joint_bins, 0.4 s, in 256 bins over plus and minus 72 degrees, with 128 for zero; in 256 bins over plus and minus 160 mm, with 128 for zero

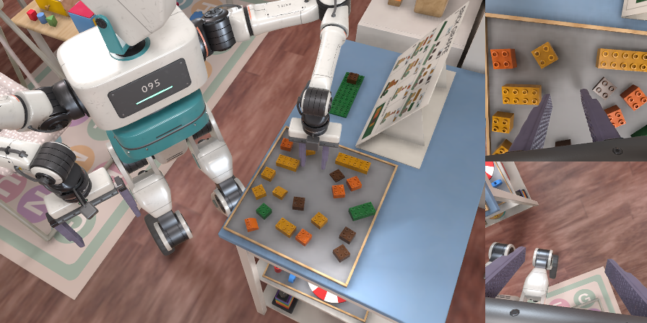R joints -25 135 41 117 129 -79 48, 369 -241 990, 0 0 -100, 0 -100 0, 128. L joints 108 66 -115 116 -87 79 3, 399 313 816, 0 1 -100, 71 71 0, 46. Torso joints 270. Camera 932 -99 1829, -53 20 -82, 50 86 -11

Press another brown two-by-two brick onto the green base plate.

128 128 128 128 128 128 128 255 125 95 129 107 137 122 142 92 127
